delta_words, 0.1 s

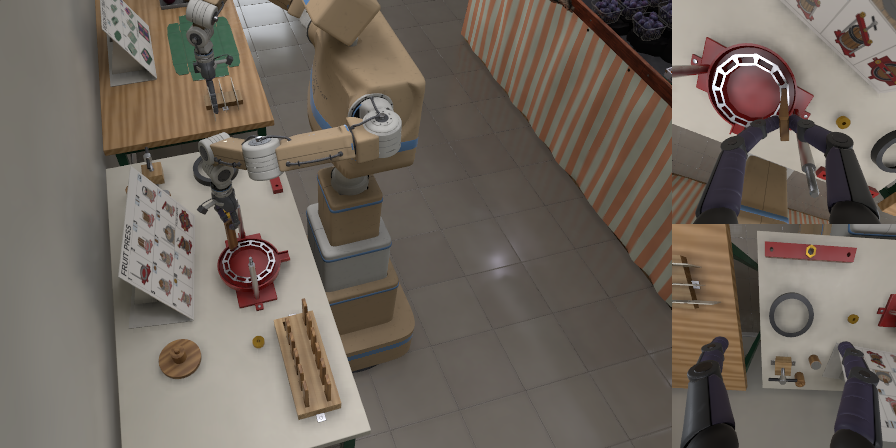R -400 1223 1568, 0 100 0, 29 0 -96, 126, tips 0 -74 146, 0 74 147. L -310 1362 1127, 0 100 0, -73 0 69, 4, tips 0 11 145, 0 -10 146. Base. Camera 1537, 1 77 64, 100 -1 0

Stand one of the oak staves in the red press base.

R tipaway 0i500500500 L down 1 tipaway 0 close 4t500488495i500518492 B500500500
